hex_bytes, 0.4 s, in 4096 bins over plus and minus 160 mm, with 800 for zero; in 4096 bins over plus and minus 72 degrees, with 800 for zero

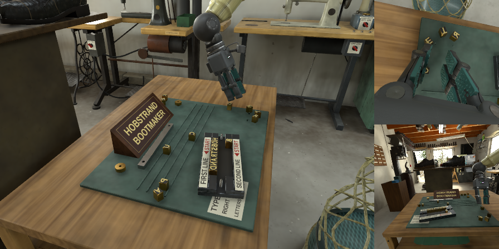R 162 347 811, 44 87 -22, -44 0 -90, 29. Base. Camera 432, 0 50 86, 100 0 0

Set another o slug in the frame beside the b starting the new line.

79C76584E82E80F7A1BD2800800800
